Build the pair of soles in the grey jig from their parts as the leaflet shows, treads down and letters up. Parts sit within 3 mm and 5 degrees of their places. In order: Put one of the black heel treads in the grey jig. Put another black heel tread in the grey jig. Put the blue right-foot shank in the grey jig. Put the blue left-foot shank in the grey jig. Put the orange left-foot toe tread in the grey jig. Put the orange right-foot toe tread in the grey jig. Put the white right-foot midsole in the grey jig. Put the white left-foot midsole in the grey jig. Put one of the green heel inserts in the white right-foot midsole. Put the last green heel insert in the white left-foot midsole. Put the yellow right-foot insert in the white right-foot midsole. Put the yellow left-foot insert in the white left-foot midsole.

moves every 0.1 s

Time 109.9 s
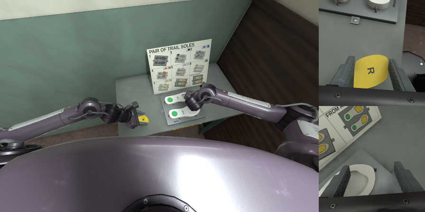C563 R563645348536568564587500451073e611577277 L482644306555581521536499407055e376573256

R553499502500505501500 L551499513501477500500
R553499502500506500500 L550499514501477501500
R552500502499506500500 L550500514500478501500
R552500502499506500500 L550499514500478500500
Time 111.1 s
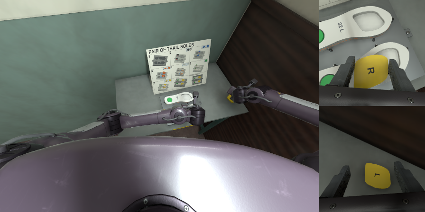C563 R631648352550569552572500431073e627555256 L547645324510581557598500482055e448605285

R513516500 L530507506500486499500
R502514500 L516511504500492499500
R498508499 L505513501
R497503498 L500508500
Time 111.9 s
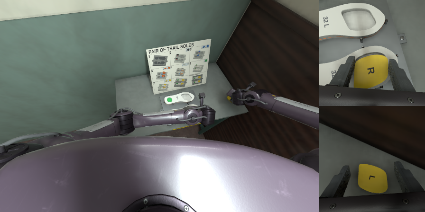C563 R632654352550569552572500430073e626557258 L554650326504581558600500493055e461602285

hold
R498498499 L498499499
R497498499 L497499498
hold
hold
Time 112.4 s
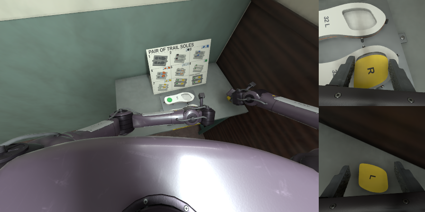C563 R632654352550569552572500430073e626557258 L553650326504581558600500493055e460602285

hold
R499506500 L500501504
R498513500 L500503508501499500500
R498515499499500500500 L499505506
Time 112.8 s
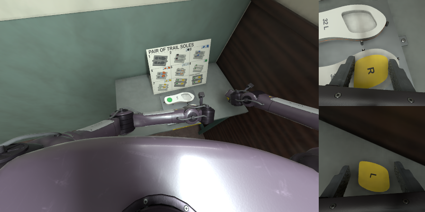C563 R632658352550569552572500430073e625559260 L553651328504581559600500494055e461602285

R499512499e496504509 L499505501
R499507499e497501508 L499505499
R499503498e498501505 L499503498
R499502498e499503501
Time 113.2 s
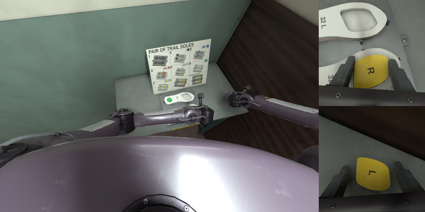C563 R632661352550570551572500430073e624560262 L554653328504581559600500494055e462601285

Re499502502 L499500499
hold
hold
R499498499500500500479 L498499499500500500510
L498499499500500500509
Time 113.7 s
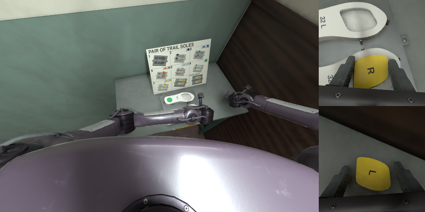C563 R632661352550570551572500430073e624560262 L553653328504581559600500494055e461601285

hold
hold
hold
hold
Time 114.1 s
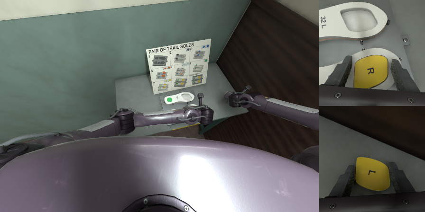C563 R632661352550570551572500430056e624560262 L553654328504581559600500494064e461602285

hold
hold
R499493499 L499495499
R499486499 L499490499
R499479499 L498485498500501499500
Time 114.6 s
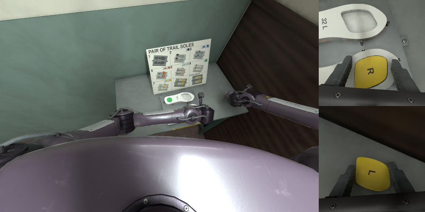C563 R632658352550570551572500430055e625559261 L553652328504581559600500494064e461601285

R498474499 L495481498500502499500
R491469499500497500500 L484482495500506500500
R482468499501492500500 L473485492501511500500
R466477498500485500500 L467490491501514500500
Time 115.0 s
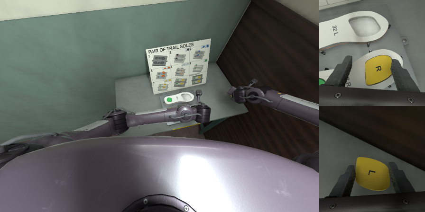C563 R628646352547570554576500435055e627554255 L547644326510581558599500484064e451604286

R452488498500480500500 L465495490500515500500
R447496498500477500500 L465498490500515500500
R446499498501475500500 L466499490500516500500
R446500497501475500500 L466499490500516500500e457505476
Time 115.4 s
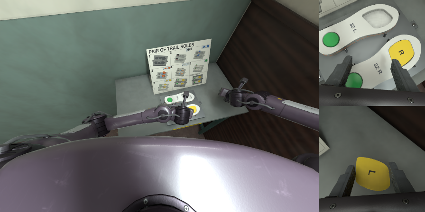C563 R606643352526570567593500464055e629553251 L533643322524581554592500461064e431606281

R445499497500476500500 L466498490500515500500
R444499497500476500500 L465498489500515500500
R444499497500476501500 L464499490500515501500
R445500497500475501500e497502512 L465499490500515500500
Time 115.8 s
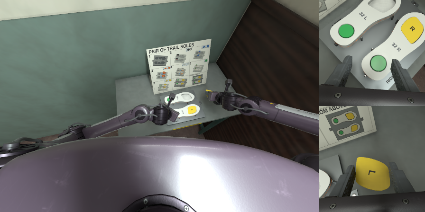C563 R582643351500570572600500500055e629554253 L517642318535581547580500440064e413607268

R444500497501475500500 L466499490500515500500
R445499498501476500500 L465499490500516500500e467486482
R447501497500477500500 L465499489500515500500e467480486
R455504497500480500500 L469499489500513500500e470478491
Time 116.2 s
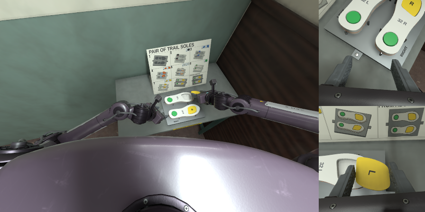C563 R558644350474569567593500536055e627556260 L502642314546581538564500423064e398601260

R465509497500484500500 L475499492500511500500
R479512497500491500500 L482499494500508500500
R492512498500497500500 L488499496500505500500
R498507499 L494499497
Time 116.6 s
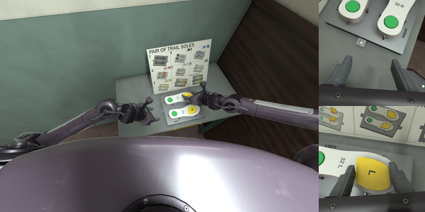C563 R549649349464569563587500550055e624559265 L494641311550580532553500415064e389593257

R500502499 L498499498500501500500
R501500498500500500500
L500500500
R499499500
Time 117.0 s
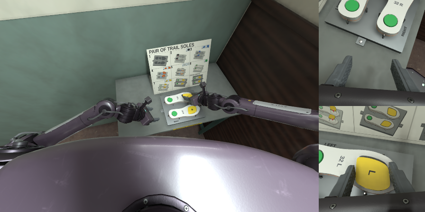C563 R549650349464569562587500550055e624559266 L494641311550581531553500415064e389593257

R497501504
R496503506
R497505504
R499506501
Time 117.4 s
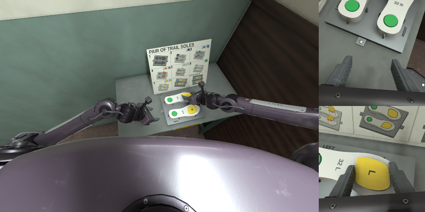C563 R547651351464569562587500550055e623561268 L494642311550581531553500415064e389593257

R500505499
R500504498
hold
hold
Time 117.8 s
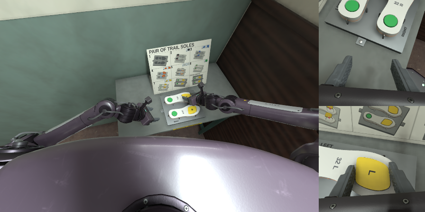C563 R547653351464569562587500550055e622562268 L494641311550581531553500415064e389593257

hold
hold
R499499499500499500510
R499499499500499500509
R500499499500500500500
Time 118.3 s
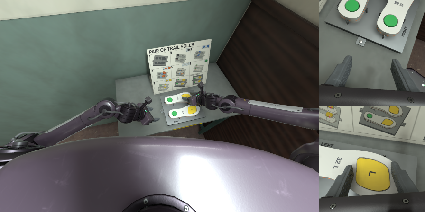C563 R547653351463569562586500551065e622561268 L494641311550581531553500415064e389593257

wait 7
R500500499
hold
hold
hold
R499494499
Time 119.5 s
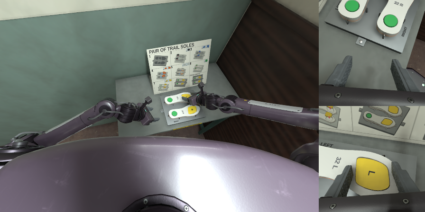C563 R548653351463569562586500551064e622561268 L494641311550581531553500415064e389593257

R500489499
R504482500500502500500
R510478500500505500500
R525480501500511500500
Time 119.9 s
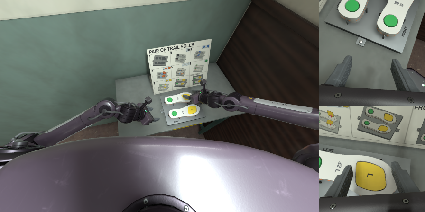C563 R550646351466569563588500547064e624558265 L494641311550580531553500415064e389593257

R540486501500517500500
R546491501500521500500
R547495501500521500500
R541497501500519500500
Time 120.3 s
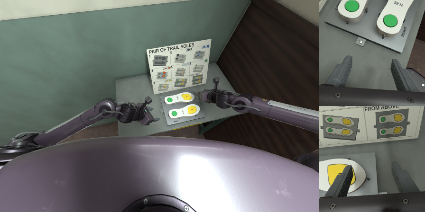C563 R569642352485570570598501520064e628555257 L494641311550581531553500415064e389593257

R533497501500516499500
R524497501500511499500
R516498500500507500500
R508498499500504500500
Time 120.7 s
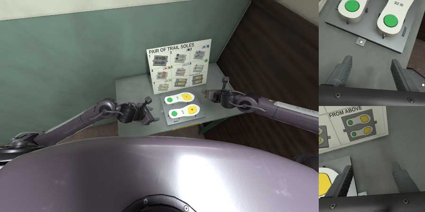C563 R580642353498570572600501502064e629554254 L494642311550581531553500415064e389593257

hold
hold
hold
hold
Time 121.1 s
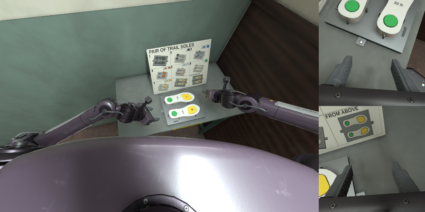C563 R581641353499570572600500501064e629554254 L494641311550581531553500415064e389593257

hold
hold
hold
hold
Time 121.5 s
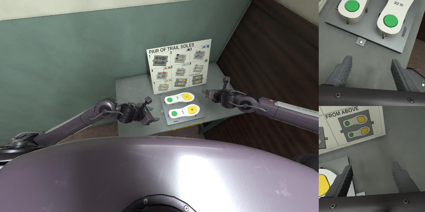C563 R581641353499570572600500501064e629554254 L494641311550581531553500415064e389593257

done
